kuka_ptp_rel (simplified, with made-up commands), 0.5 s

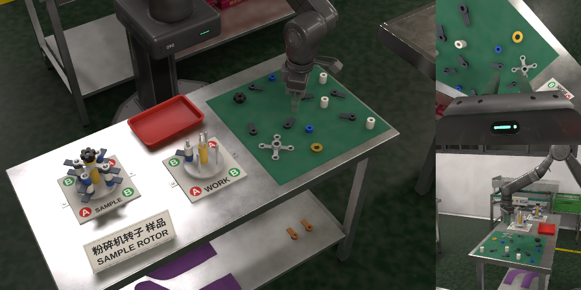R joints -10 54 67 0 59 148, 663 42 836, 0 0 -100, 67 -74 0, 37. Torso joints 413. Base. Camera 1450 -664 1802, -59 35 -73, 54 84 -3

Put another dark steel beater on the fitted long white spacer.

PTP_REL {A1 -9.98, A2 8.51, A3 -9.78, A4 -0.02, A5 1.07, A6 10.53}
